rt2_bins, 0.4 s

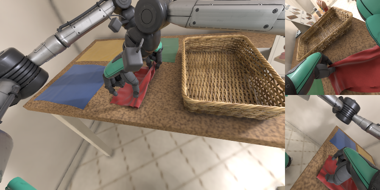R 436 204 846, 0 0 -100, -14 99 0, 34, tips 15 13 124, 15 80 126, 6 44 74, -10 40 66, -21 39 59. L 606 181 830, -3 17 -99, -14 97 17, 0, tips 16 -53 122, 15 -69 125, 6 -46 64, -10 -43 56, -22 -42 51. Base. Head 22 28. Camera 242 34 1096, 59 33 -74, 35 -93 -14

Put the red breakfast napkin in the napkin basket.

0 134 116 112 128 128 128 164 128 128 128 128 128 128 128 128 128 128 128 128 128 128 128 128 128 128 128 128 128 255 128 128 128 128 128 128 128 128 128 128 128 128 128 128 128 128 128 128 128 128
